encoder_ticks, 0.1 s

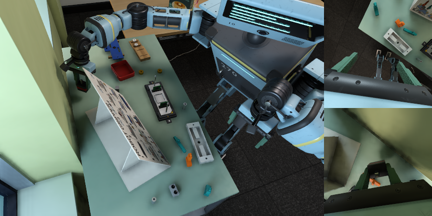R joints 121 49 -87 59 -88 79 160, 665 -436 77, 19 10 -98, 49 -87 0, 43. L joints 132 50 -70 126 112 -108 81, 380 206 227, 0 0 -100, 0 -100 0, 110. Torso joints 328. Base. Camera 888 267 874, -43 -39 -81, -75 65 9
3425,2604,1055,2721,1050,2950,3871,43,3554,2615,1248,3486,3326,825,2972,110,328,0,0,2048

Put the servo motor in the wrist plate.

3437,2636,1058,2784,1050,2966,3873,33,3555,2615,1249,3487,3327,825,2974,110,328,0,0,2048
